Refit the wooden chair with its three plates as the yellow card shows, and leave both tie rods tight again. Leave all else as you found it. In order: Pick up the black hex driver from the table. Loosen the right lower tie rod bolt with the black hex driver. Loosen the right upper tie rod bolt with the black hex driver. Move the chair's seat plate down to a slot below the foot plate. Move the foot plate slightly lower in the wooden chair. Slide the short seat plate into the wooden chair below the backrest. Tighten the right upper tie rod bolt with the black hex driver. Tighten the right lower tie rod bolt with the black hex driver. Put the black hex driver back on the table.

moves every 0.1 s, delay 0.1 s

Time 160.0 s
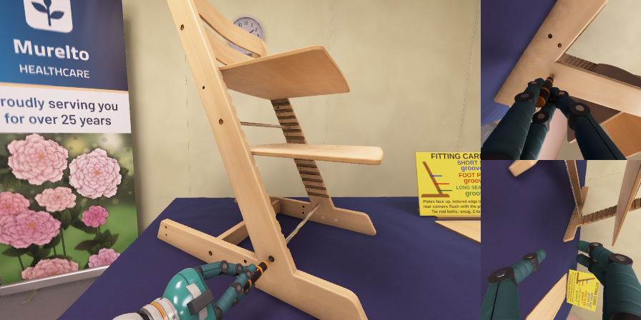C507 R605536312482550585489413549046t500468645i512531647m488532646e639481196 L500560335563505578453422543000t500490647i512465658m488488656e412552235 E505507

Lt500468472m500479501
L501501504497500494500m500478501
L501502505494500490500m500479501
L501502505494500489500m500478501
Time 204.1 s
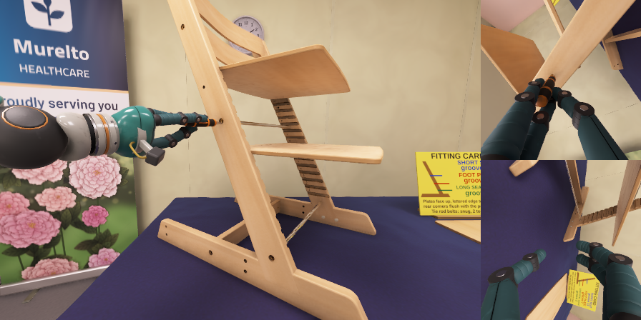C507 R605536312482550585489413549046t500468645i512531647m488532646e639481196 L473497353559495580462586534000t500493648i512466658m488487657e382469269 E505507

Lt500470477
Lt500470476m500484501
L503501502t500468474
L502502501t500470476
L501503501t500468474m500479501
Lm500484501
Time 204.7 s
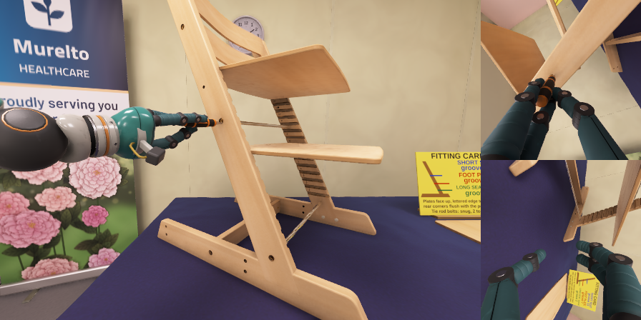C507 R605536312482550585489413549046t500468645i512531647m488532646e639481196 L473498353559494580464587533000t500493648i512466658m488487657e382469269 E505507

Lt500470476m500479501
Lt500469475m500484501
Lt500470477m500479501
Lt500470476
Lt500468474m500484501
L501502501499500501500t500470476
L500502499t500468474
L499502498501500502500m500479501
L497500497504500507500t500470476m500484501
L495498496506500512500t500469475m500479501
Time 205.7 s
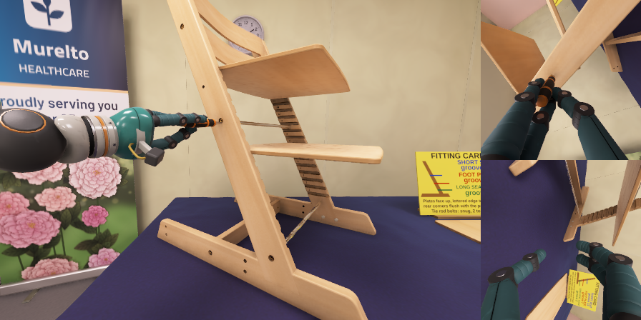C507 R605536312482550585489413549046t500468645i512531647m488532646e639481196 L473498352559494580463586534000t500493648i512465658m488487657e382469268 E505507

L494495496510500517500t500470476i500565478m500484501
L494493497513500522500i500564479
L495492499515500525500t500468474
L495492500516500526500t500470476
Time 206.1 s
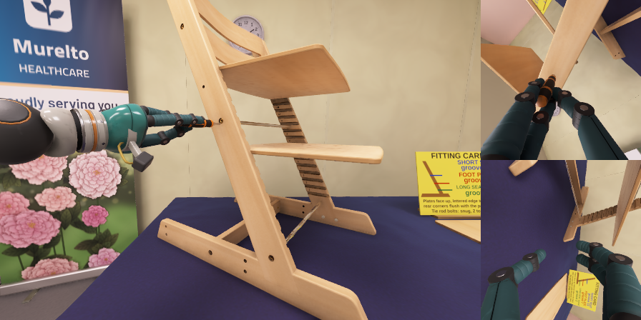C507 R605536312482550585489413549046t500468645i512531647m488532646e639481196 L471496351560497580443569545000t500493648i512466658m488487657e380465266 E505507

L497493500517500526500t500468474m500479501e503481497
L498493501517500526500m500484501
L499493501516500524500t500470476m500479501
L500497500513500520500t500469475m500484501
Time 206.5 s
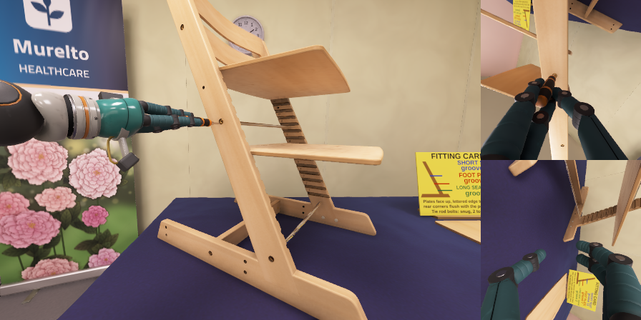C507 R605536312482550585489413548046t500468645i512531647m488532646e639482196 L469493351561500579424528558000t500493648i512466658m488487657e381458264 E505507

L500496500510500514500t500470476m500479501
L499497500506500509500m500484501
L500498500503500504500t500468474
Lt500470476
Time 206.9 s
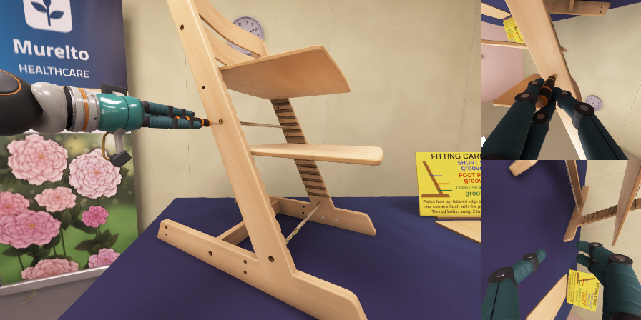C507 R605536312482550585489413549046t500468645i512531647m488532646e639482196 L469492351560502580420501560000t500493648i512466658m488487657e382454264 E505507

Lt500468474
Lm500479501
Lt500470476m500484501
L500501501t500469475
L501501502t500470476
L501501504501501499500m500479501
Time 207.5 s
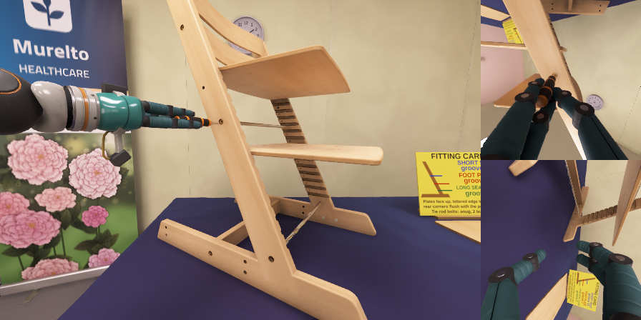C507 R605536311482550585489413549046t500468645i512531647m488532646e639482196 L469492351560502580420500560000t500493648i512466658m488487657e382454264 E505507

L502501504t500468474m500484501
L502501504t500470476m500479501
L502499503t500468474m500484501
L501499502
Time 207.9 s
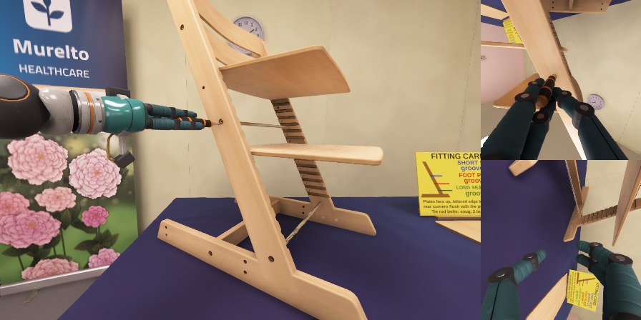C507 R605536312482550585489413549046t500468645i512531647m488532646e639482196 L470492353561501579421500561000t500493648i512466658m488487657e383455266 E505507

L501499501t500470476
Lt500469475m500479501
Lt500470476m500484501
Lm500479501
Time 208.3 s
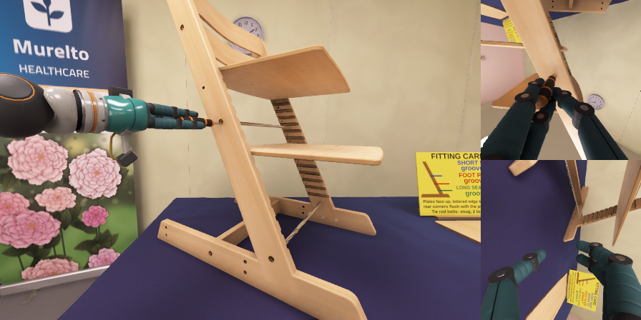C507 R605536312482550585489413549046t500468645i512531647m488532646e639482196 L470492353561501579421500561000t500493648i512466658m488487657e384455266 E505507

Lt500468474m500484501
Lt500470476
L501500501t500468474
L501499501m500479501
L501499501t500470476m500484501
Lt500469475
Lt500470476
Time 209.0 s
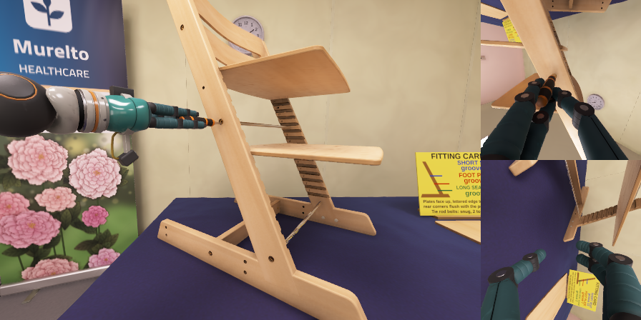C507 R605536312482550585489413549046t500468645i512531647m488532646e639482196 L471492354561501579421500561000t500493648i512466658m488487657e384455266 E505507

Lm500479501
Lt500468474m500484501
Lt500470476m500479501
Lt500468474m500484501
hold
L501500501t500470476
Lt500469475m500479501
Lt500470476m500484501
Lm500479501
Lt500468474m500484501
Lt500470476m500479501
Lt500468474m500484501
hold
L500499501t500470476
L501499501t500469475
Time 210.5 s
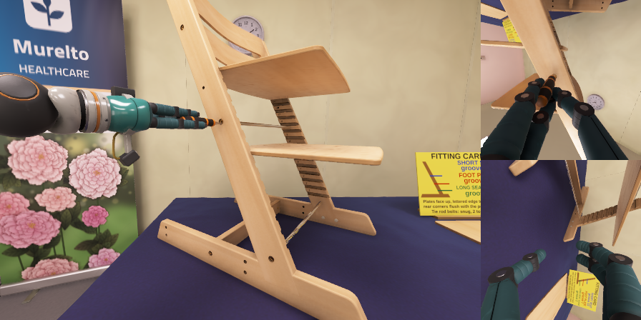C507 R605536312482550585489413549046t500468645i512531647m488532646e639482196 L471492354561501579421500561000t500493648i512466658m488487657e384455267 E505507

Lt500470476m500479501
Lm500484501
L501500501t500468474m500479501
Lt500470476m500484501
Lt500468474
hold
Lt500470476
L499502499t500469475m500479501
L498503497t500470476m500484501
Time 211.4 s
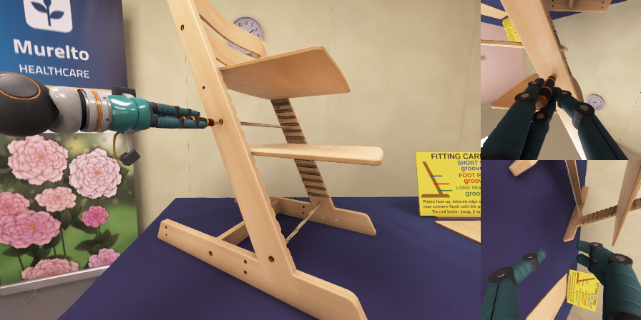C507 R605536312482550585489413549046t500468645i512531647m488532646e639482196 L471492354561501579421500561000t500493648i512466658m488487657e384455267 E505507

L498500498
L499497499t500468474
Lt500470476m500479501
Lt500468474m500484501
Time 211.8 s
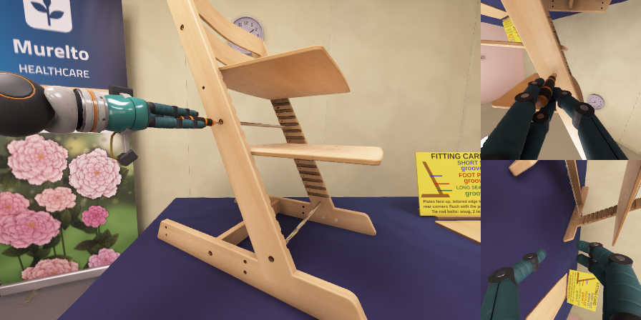C507 R605536312482550585489413549046t500468645i512531647m488532646e639482196 L471491353561501579421500561000t500493648i512466658m488487657e384455266 E505507

L501500501
L501500502t500470476
L502500503t500469475
Lt500470476m500479501
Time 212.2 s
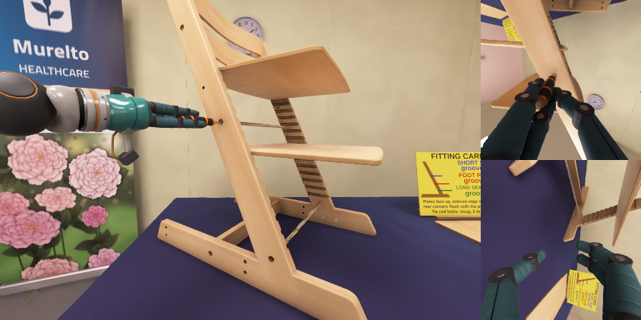C507 R605536311482550585489413549046t500468645i512531647m488532646e639482196 L471491354561501579421500561000t500493648i512466658m488487657e384455266 E505507

L501500501m500484501
Lt500468474m500479501
Lt500470476m500484501
Lt500468474
hold
Lt500470476
Lt500469475
L500502499t500470476
L499503497m500479501
L498501498t500468474m500484501
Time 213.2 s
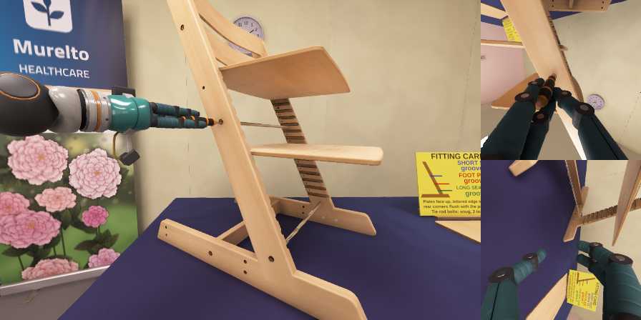C507 R605536312482550585489413549046t500468645i512531647m488532646e639482196 L471492354561501579421500561000t500493648i512466658m488487657e384455267 E505507

L498498499t500470476m500479501
L499497500t500468474m500484501
hold
L501500501t500470476
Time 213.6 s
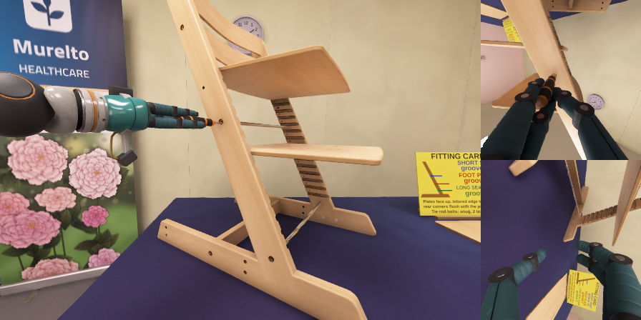C507 R605536312482550585489413549046t500468645i512531647m488532646e639482196 L470492353561501579421500561000t500493648i512466658m488487657e384455266 E505507

L502500502t500469475
L502500502t500470476m500479501
L501500502m500484501
L501500502t500468474
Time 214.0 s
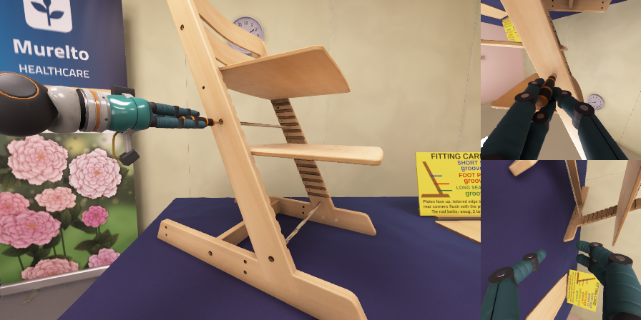C507 R605536311482550585489413549046t500468645i512531647m488532646e639482196 L471492354561501579421500561000t500493648i512466658m488487657e384455267 E505507

Lt500470476
L501500501t500468474m500479501
Lm500484501
Lt500470476
Lt500469475
Lt500470476
L500502499
L499503497t500468474m500479501
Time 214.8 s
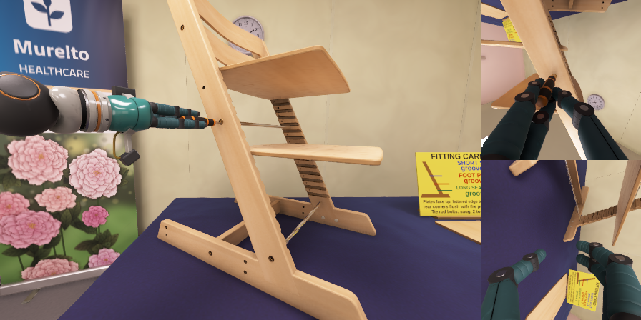C507 R605536312482550585489413549046t500468645i512531647m488532646e639482196 L471492354561501579421500561000t500493648i512466658m488487657e384455267 E505507

L498501498t500470476m500484501
L498498499t500468474
L499497500
Lt500470476
